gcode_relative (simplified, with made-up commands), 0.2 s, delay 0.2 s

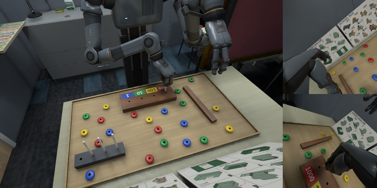R 454 42 117, -5 -3 -100, 87 49 -5, 0, tips 16 39 124, 23 46 123, 6 54 125, -13 42 59. L 590 140 308, 0 0 -100, -100 0 0, 96, tips 17 13 122, 29 -106 123, 6 -107 125, -13 -40 67. Base. Camera 979 -208 631, -68 15 -72, 26 96 -4

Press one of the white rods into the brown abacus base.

G4 P0
